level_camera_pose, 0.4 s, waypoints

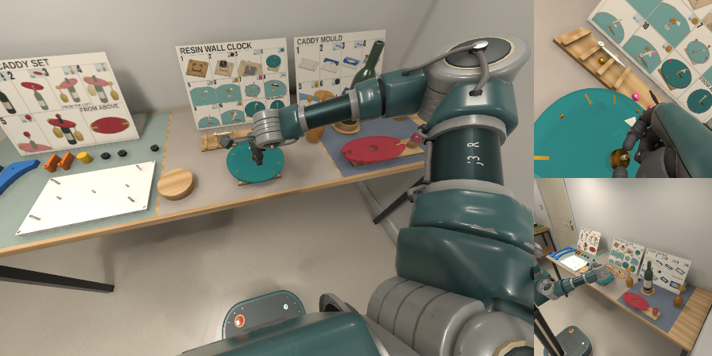R -38 453 429, 2 100 0, -30 0 95, 10, tips 17 29 106, 18 64 108, 7 43 72, -10 40 64, -21 39 58. Base. Head -14 53. Camera 492, 0 80 60, 100 0 0
R490613357502600500470500595010t500500500i500500500m500500500r500500500l500500500 B500500500 E500500

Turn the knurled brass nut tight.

R490613357501600500465500594010t500501500i500501500m500500501r500500501l500500501 E501500
